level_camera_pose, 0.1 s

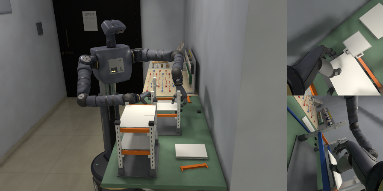R 35 709 1692, 71 68 17, 29 -51 81, 40, tips 15 19 124, 24 74 125, 7 74 125, -10 40 66, -21 39 60. L 202 709 1656, -47 88 1, -88 -47 8, 40, tips 15 -19 125, 24 -74 125, 6 -75 126, -10 -40 66, -22 -39 60. Base. Camera 903, -1 36 93, 100 4 0
R509677673571568517529449581040t500500500i500500500m500500500r500500500l500500500 L550677664453588501412453508040t500500500i500500500m500500500r500500500l500500500 B500500500

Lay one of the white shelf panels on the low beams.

R509680672572568517529450581039t494502500 L550680663452588501412452508025t500500499i499505499m500505499
